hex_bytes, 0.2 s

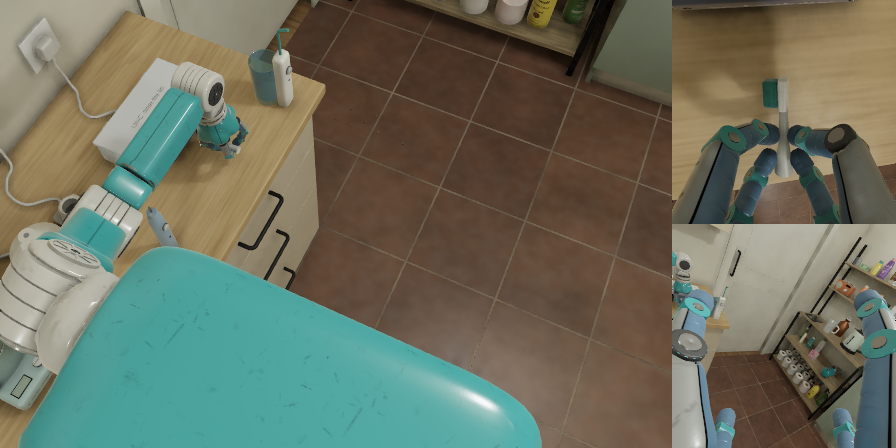R 458 666 264, -44 7 90, 87 28 40, 126, tips 0 -73 123, 72 0 123, 0 72 123, -72 0 123. L -220 1081 721, 7 99 12, -28 -10 95, 15, tips 0 13 122, 13 0 123, 0 -16 123, -15 0 123. Camera 1952, 0 89 45, 100 0 0

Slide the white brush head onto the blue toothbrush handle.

8008008008008008000008008008008008008008008008008008008007E97EE6A15F76CA983FF5800800800800800800800800800800800800
